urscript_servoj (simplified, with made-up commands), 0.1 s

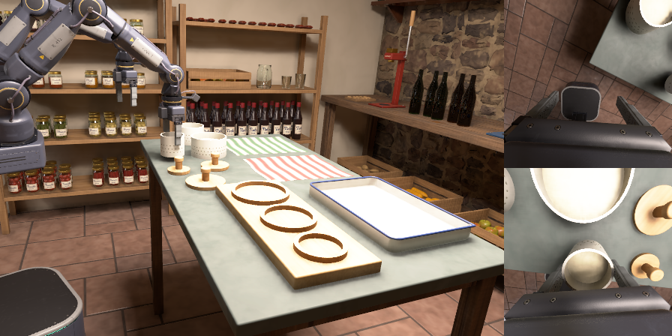R joints 6 39 -16 83 -11 53 -3, 519 -360 74, 0 0 -100, -14 -99 0, 83. L joints -39 51 -12 72 -8 69 35, 506 -49 166, 0 0 -100, 0 -100 0, 110. Torso joints 537. Base. Camera -216 -1538 417, 66 69 -31, 73 -68 5
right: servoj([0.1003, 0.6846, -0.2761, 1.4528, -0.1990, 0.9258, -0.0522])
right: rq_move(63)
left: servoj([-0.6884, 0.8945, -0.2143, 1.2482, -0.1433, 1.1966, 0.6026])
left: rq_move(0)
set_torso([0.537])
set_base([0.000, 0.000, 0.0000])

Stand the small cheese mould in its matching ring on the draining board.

right: servoj([0.1024, 0.6309, -0.2819, 1.4032, -0.1932, 1.0218, -0.0602])
right: rq_move(86)
set_base([0.000, 0.000, 0.0001])
